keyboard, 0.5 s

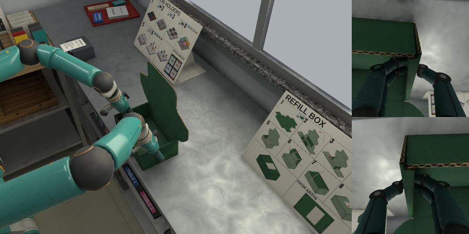R -63 906 685, 31 93 20, -53 -1 85, 5, tips 0 -13 145, 12 10 145, -12 8 146. L -186 905 880, 30 93 20, -53 -1 85, 5, tips 0 10 143, 12 -12 145, -12 -12 146. Base. Camera 948, 0 72 70, 100 0 0

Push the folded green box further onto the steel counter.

R> r1 w1 x5 thumb 0 -8 3 index 0 3 2 middle 0 9 4 L> d1 w1 x5 thumb 0 5 2 index 0 -6 2 middle 0 -7 2
